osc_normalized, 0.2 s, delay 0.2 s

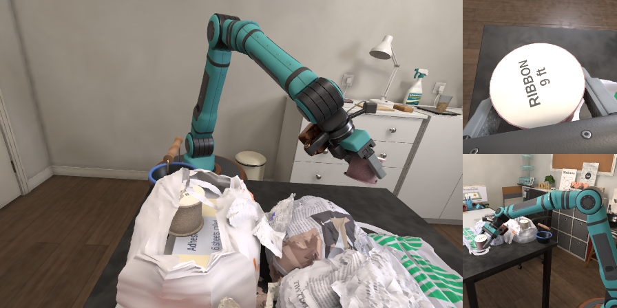R 755 489 124, 3 71 -70, 96 17 21, 78. Camera 1284 110 364, -92 5 -39, 2 100 8

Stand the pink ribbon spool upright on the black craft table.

[-0.004, 0.117, -0.172, 0.070, 0.074, -0.079, -0.25]
